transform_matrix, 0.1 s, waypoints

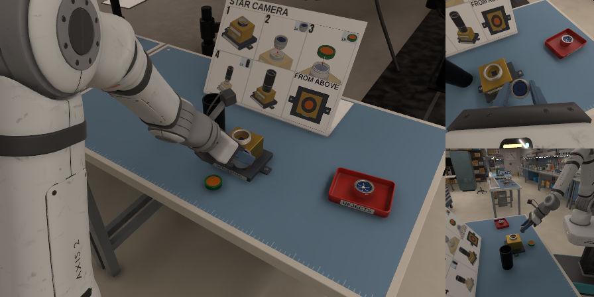R 497 314 959, 69 6 -72, 9 -100 0, 41. Camera 155 -208 1499, 38 67 -64, 85 -52 -4
matrix: 0.721 0.085 0.688 0.497 0.059 -0.996 0.062 0.314 0.691 -0.004 -0.723 0.959; gripper: 0.041

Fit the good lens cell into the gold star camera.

matrix: 0.721 0.024 0.692 0.511 0.015 -1.000 0.018 0.335 0.693 -0.002 -0.721 0.972; gripper: 0.030
